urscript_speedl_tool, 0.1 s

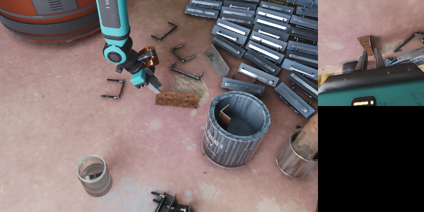R -9 809 684, 57 82 -7, 12 0 99, 21. Camera 872, 0 80 59, 100 0 0

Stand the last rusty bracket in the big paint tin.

speedl(in_tool([0.010, 0.000, 0.093, 0.00, 0.00, 0.00]), a=5)
rq_move(206)
